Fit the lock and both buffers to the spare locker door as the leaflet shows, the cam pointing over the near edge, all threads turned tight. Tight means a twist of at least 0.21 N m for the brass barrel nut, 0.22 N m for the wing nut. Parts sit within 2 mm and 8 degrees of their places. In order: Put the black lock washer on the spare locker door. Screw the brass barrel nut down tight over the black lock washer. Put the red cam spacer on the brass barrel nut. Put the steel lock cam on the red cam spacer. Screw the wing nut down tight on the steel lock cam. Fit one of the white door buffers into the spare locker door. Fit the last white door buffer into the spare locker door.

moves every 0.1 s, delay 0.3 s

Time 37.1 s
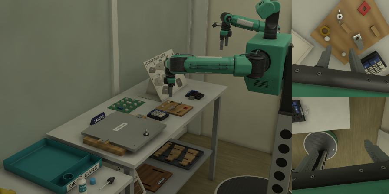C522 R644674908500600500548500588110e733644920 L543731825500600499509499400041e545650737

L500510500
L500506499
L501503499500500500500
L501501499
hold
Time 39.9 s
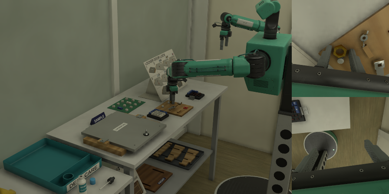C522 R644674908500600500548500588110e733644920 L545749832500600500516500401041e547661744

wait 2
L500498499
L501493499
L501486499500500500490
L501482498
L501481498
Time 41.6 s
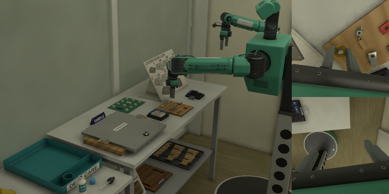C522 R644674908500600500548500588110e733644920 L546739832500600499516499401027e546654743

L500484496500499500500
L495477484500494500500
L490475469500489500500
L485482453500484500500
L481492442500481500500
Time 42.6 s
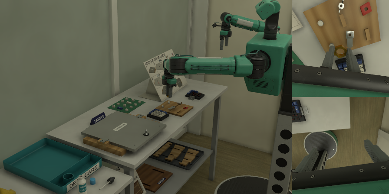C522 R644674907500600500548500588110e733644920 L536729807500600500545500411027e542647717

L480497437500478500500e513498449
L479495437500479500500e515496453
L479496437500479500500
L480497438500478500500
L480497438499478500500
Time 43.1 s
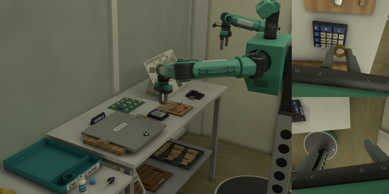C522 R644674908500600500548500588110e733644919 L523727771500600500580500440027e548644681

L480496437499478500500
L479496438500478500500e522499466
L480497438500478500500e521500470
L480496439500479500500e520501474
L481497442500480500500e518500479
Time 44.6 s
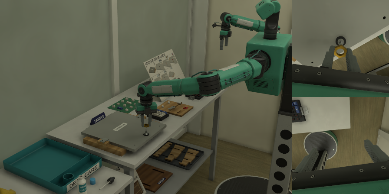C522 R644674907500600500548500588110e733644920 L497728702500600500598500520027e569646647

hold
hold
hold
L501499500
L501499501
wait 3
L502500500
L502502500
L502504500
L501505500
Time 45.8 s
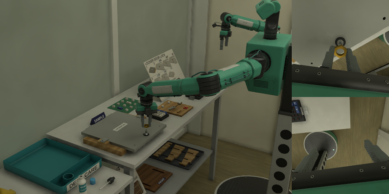C522 R644674907500600500548500588110e733644920 L497728703500600500598500520027e569646647

L501505499
L501505499
L501504500
L501504500
L501504500
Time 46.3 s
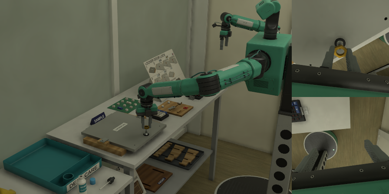C522 R644674907500600500548500588110e733644920 L498731703500600500598500520027e568647647

L501504500
L501504500
L501505500
L501505499
L501504499
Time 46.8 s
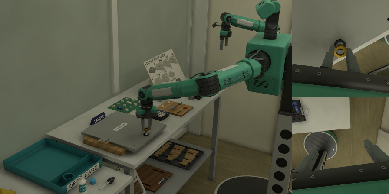C522 R644674907500600500548500588110e733644920 L498734703500600500598500520027e568647648

L501504500
L501504500
L501504499
L501505499
L502504500
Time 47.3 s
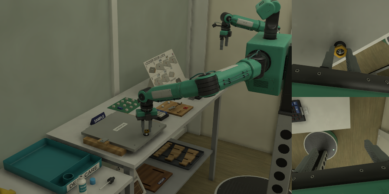C522 R644674907500600500548500588110e733644920 L498737703500600500598500520027e567648649

L501499500
hold
hold
hold
hold
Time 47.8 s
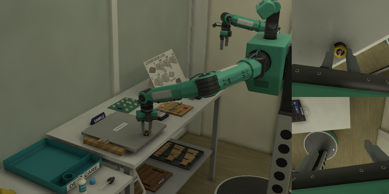C522 R644674907500600500548500588110e733644920 L498738703499600500598501520027e567648649

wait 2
L502500500
L502502499
L502503499
L501499500
L501499499
hold
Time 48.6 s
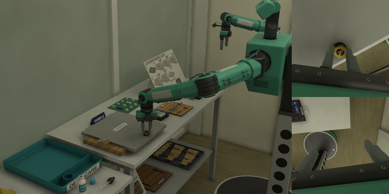C522 R644674907500600500548500588110e733644920 L498738703499600500598501520027e567648649

hold
hold
hold
hold
L501500500
L501501500
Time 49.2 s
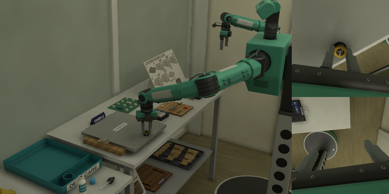C522 R644674907500600500548500588110e733644920 L498738703499600500598501520027e567649649

L501502500
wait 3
L501502499
L501501500
hold
L501502501
hold
L502501500
L503501499
L503502498
L502502498
L502501497
hold
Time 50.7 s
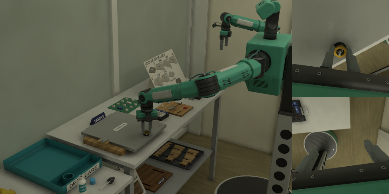C522 R644674907500600500548500588110e733644920 L498738703499600500598501520027e567649648

L501502498
L499502499
hold
L499502501
L499502501
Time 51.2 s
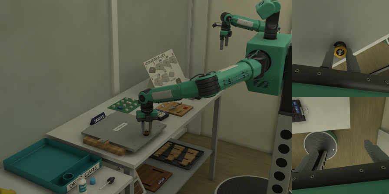C522 R645674907500600500548500588110e733644920 L498738702499600500598500520027e567649648

L499502502
L501502502
hold
L501499500
L501499499
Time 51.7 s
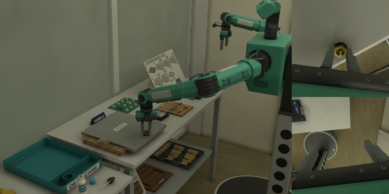C522 R644674907500600500548500588110e733644920 L497739703500600500598500520027e566649649

hold
L501501499
L501502500500500500500
L501503500
hold
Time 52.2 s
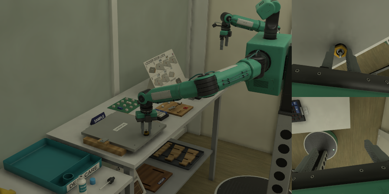C522 R644674907500600500548500588110e733644920 L497739703500600500598500520027e566649649

hold
hold
L501502499499500499500
hold
hold
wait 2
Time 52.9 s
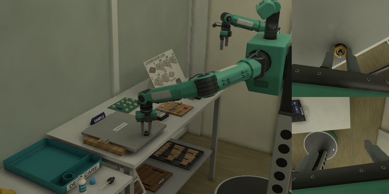C522 R644674907500600500548500588110e733644920 L497739703500600499598500520027e566649650

hold
L501501500
L502502500
hold
L503501499
hold
L502502498
hold
L502501498
L502502497
L501502497
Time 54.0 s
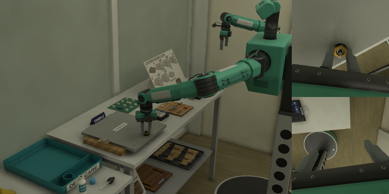C522 R644674907500600500548500588110e733644920 L497739703500600500598500520027e566649650

L500502498
hold
hold
L499502498
L499502499
L500502500
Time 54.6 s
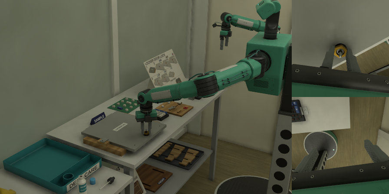C522 R644674908500600500548500588110e733644920 L497739703500600499598500520027e566649650

L500502500500500500500
hold
L501502501
L502502501
hold
L503501500
L504501501
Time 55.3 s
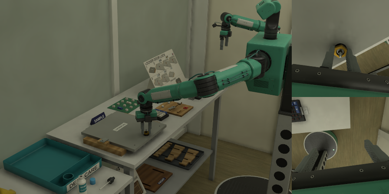C522 R644674907500600500548500588110e733644920 L497739703500600499598500520027e566649650

L504501500
hold
L504501499
L505501498
L504502498
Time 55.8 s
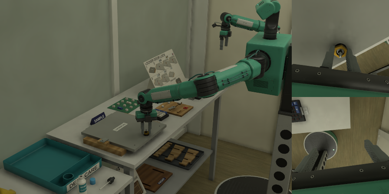C522 R644674907500600500548500588110e733644920 L497739703500600500598500520027e566649649

L501499500500500500500
hold
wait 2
L502499499
L502499499500501500500
L502499499500513500500
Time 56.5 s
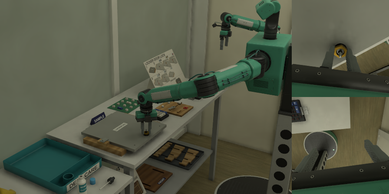C522 R644674907500600500548500588110e733644920 L497739703500600500598500520027e566649649

L502500499500528500500
L502500499500541500500
L501500499500549500500
L501500499500552500500
L501500499500552500500e498499502
L501500499499552500500
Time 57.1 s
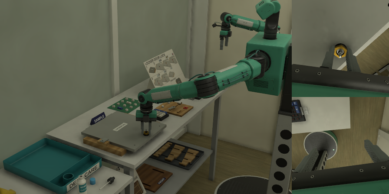C522 R644674907500600500548500588110e733644920 L497739703500600500597500475027e567650649

L501500499499552500500
L501500499500552500500
L501500499500552500500e498500502
L501500500499552500500
L501500500499552500500
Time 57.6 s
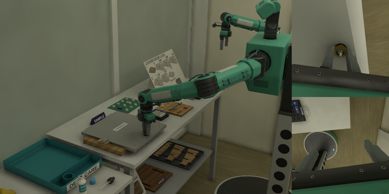C522 R644674907500600500548500588110e733644920 L497739703500600500543500410027e567650649

L501500500499553500500
L501500500499553500500e498499502
L501500500499552500500
L501500500499552500500
L501500500500552500500
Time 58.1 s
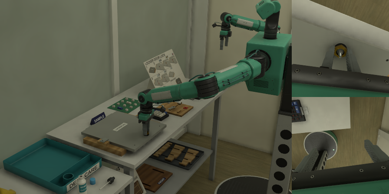C522 R644674907500600500548500588110e733644920 L497739703500600500442500419027e567650649

L501500500500552500500e498498502
L501500501500552500500
L501500501500552500500
L501500501500552500500
L502500501500552500500
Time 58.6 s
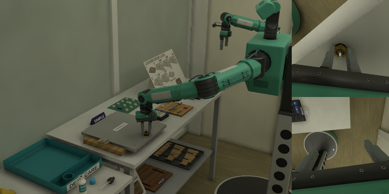C522 R644674907500600500548500588110e733644920 L497739703500600500400500492027e567650649

L502500500500553500500e499499501
L502500500500553500500
L502500500500552500500
L502500500500551500500
L502500500500546500500
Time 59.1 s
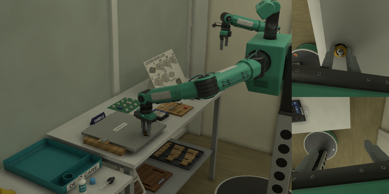C522 R644674907500600500548500588110e733644920 L497739703500600500445500584027e566650649

L502500500500539500500e498498502
L502500500500529500500
L502500500500520500512
L502500500500511500500
hold
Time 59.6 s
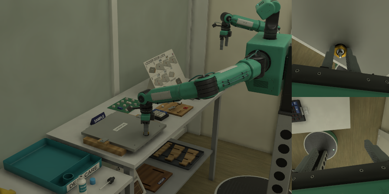C522 R644674907500600500548500588110e733644920 L497739703500600500524500597027e566650649

hold
L501498500500499500500
L501498500500486500500
L501497500500469501500
L501497500500456501500
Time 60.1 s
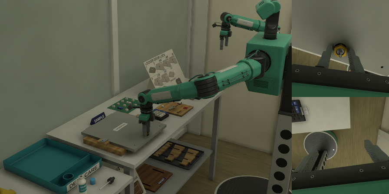C522 R644674907500600500548500588110e733644920 L498740703500600500537500593039e567650649

L501497500500449500500
L501498499500446500500e498498502
L501498499501445500500
L501498500501444500500
L501499500500444500500
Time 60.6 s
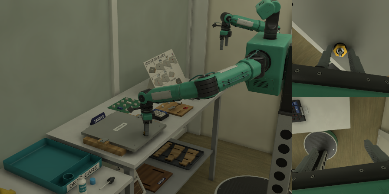C522 R644674907500600500548500588110e733644920 L498739703500600499469501595039e567650649

L501499500500445501500e497498502
L501499500500445501500
L500498500500444500500
L501499499500444500500
L501499500500445500500
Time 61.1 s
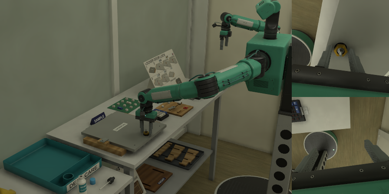C522 R644674907500600500548500588110e733644920 L497739703499600500403500523039e567649649

L501500500500445500500e497498503
L501500500500444501500
L501499500500444501500
L501499500501444500500
L501499499501444500500
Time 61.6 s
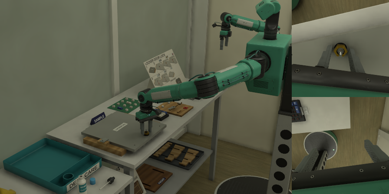C522 R644674907500600500548500588110e733644920 L497739703500600499431500428039e566649649

L501499499500445500500e498498502
L501499500500445500500
L501498500500445500500
L502499499500444500500
L501499500500444500500
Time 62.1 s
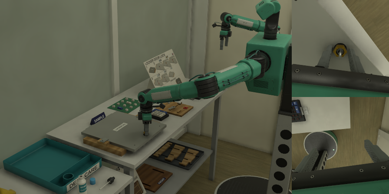C522 R644674907500600500548500588110e733644920 L497739703500600500516500401039e567649649

L501499500500445500500e498498502
L501499500500451500500
L501499500500459500500
L501500500500470500500
L501499500500479500481
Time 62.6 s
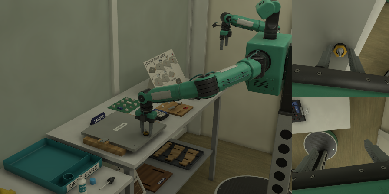C522 R644674907500600500548500588110e733643920 L497738703500600500596500472039e567649649

L501498500500488500500
hold
hold
L501499500500518500500
L501499500500535500500
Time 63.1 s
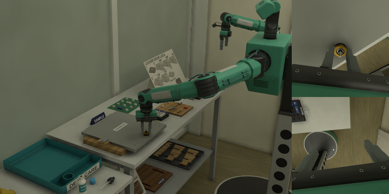C522 R644674907500600500548500588110e733643920 L497739703500600500599500514027e567649649

L501499500500547500490e498499502
L501499500500552500500
L501499500500555500500
L501499500500556500500
L501499500500556500500e498498502
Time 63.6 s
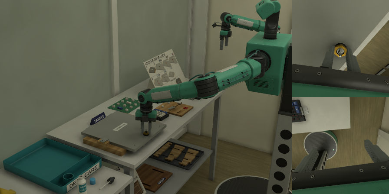C522 R644674907500600500548500588110e733644920 L497739703500600500592500461027e567649649

L500499500500555501500
L500499500500556500500
L500499500500556500500
L500499501500555501500
L500499501500556501500e499498501
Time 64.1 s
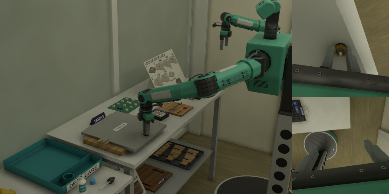C522 R644674907500600500548500588110e733643920 L497739703500600500525500403027e566649649

L501499501500556500500
L501499501500556500500
L501499501500555500500
L501499501500556500500
L501499501500556500500e499498501
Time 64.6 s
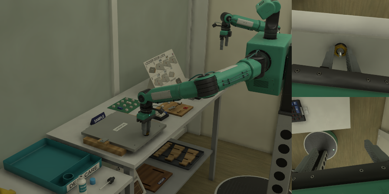C522 R644674907500600500548500588110e733644920 L497739703500600499422500437027e567650649

L501498501500556500500
L501498501500556500500
L502498501500556500500
L502498501500556500500
L502498501500555500500e499498501
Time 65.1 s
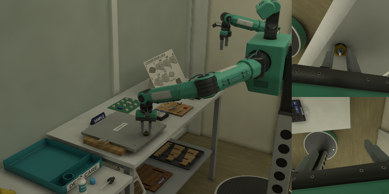C522 R644674907500600500548500588110e733644920 L497739703500600499403500524027e566650649

L502498501500555500500
L502498501500555500500
L502498501500548500500
L502498501500539500500
L502498500500529500500
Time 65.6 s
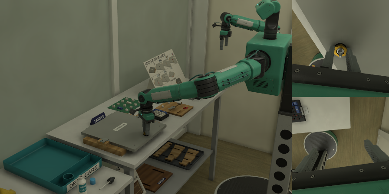C522 R644674907500600500548500588110e733644920 L497739703500600500481500598027e567650649

L502498500500519500512
L502498500500510500500
Le498497502
hold
L501500500499497500500
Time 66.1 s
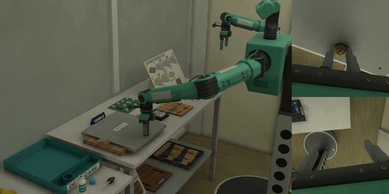C522 R644674907500600500548500588110e733644920 L497739703500600500535500594035e567650649

L501500500500483500500
L500499500500466500500
L500499499500454500500
L501499500500448500500
L501499500500445500500e498498502
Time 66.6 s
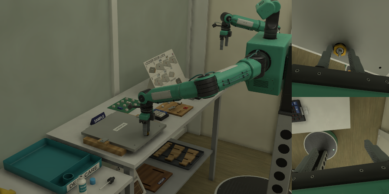C522 R644674907500600500548500588110e733643920 L497739703500600500522500598039e567650649

L501499500500445501500
L501499500500445501500
L501499500501444500500
L501498500501444500500e499499501
L501499499500444500500
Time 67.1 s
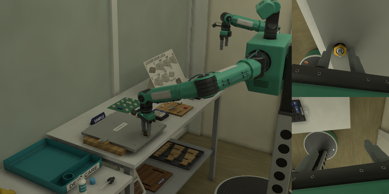C522 R644674907500600500548500588110e733644920 L497739703500600499439500579039e566650649

L501499500500445500500
L501499500500445501500
L501499499500444501500e497497502
L501499499500444500500
L501498500500445500500
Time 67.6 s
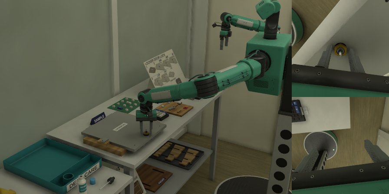C522 R644674907500600500548500588110e733644920 L497739703500600500402500478039e567650649

L502499500500445500500
L501499500500444501500
L501499500500444501500
L501500500500445500500e497498503
L501499500501445500500
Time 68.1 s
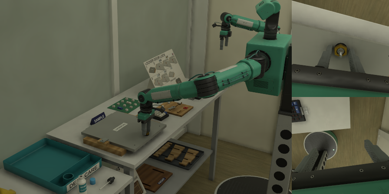C522 R644674907500600500548500588110e733644920 L497739703500600499459499409039e566649649

L501498500500445501500
L501499499500444500500
L501499499500444500500
L501500500500445500500e497498503
L501499500500452500500
